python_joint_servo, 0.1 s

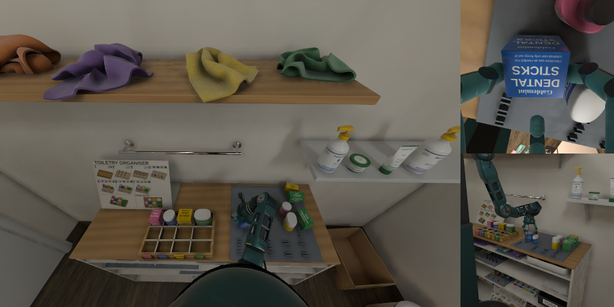R joints 14 14 85 41 -103 88, 453 -19 72, 0 0 -100, -7 -100 0, 71, tips 0 -43 153, 34 20 153, -42 24 152. Torso joints 765. Base. Head 8 44. Camera 111 11 884, 71 10 -69, 14 -99 0
arm.servo_j([0.240, 0.240, 1.488, 0.709, -1.802, 1.543])
arm.gripper.move(0.071)
arm.move_thumb(0.000, -0.043, 0.153)
arm.move_index(0.034, 0.020, 0.153)
arm.move_middle(-0.042, 0.024, 0.152)
torso.move(0.765)
base.move(0.000, 0.000, 0.000)
head.move(0.139, 0.767)

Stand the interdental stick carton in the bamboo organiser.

arm.servo_j([0.239, 0.240, 1.512, 0.713, -1.819, 1.560])
arm.gripper.move(0.056)
arm.move_thumb(0.000, -0.036, 0.151)
arm.move_index(0.024, 0.014, 0.151)
